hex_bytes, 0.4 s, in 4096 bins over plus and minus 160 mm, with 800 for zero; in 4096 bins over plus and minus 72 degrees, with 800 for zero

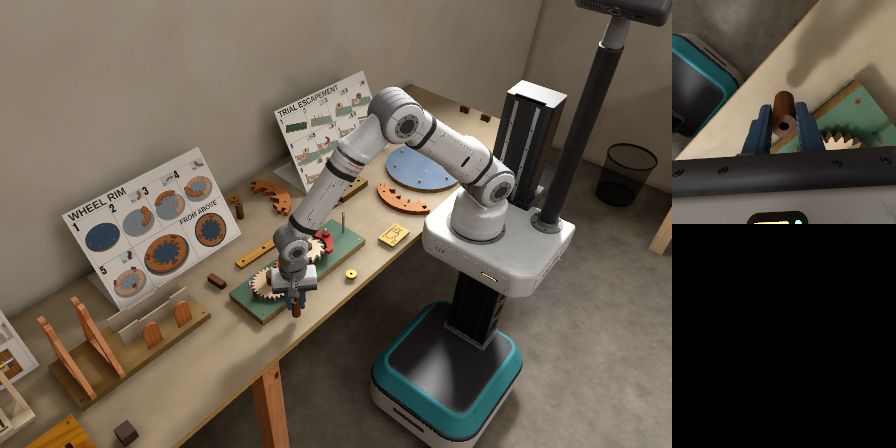R -104 1073 870, 0 100 0, -99 0 -13, 23. Base. Camera 1113, 0 67 74, 100 0 0

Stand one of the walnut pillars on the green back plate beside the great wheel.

7669434BD7FB80170AFFF800800800
